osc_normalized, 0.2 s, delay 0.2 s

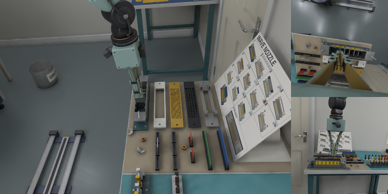R 752 403 117, 8 0 -100, 0 100 0, 2. Camera 868 -335 766, -9 73 -67, 100 4 -9

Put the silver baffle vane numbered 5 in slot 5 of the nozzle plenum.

[0.014, 0.000, -0.040, 0.007, 0.066, 0.000, 1.00]
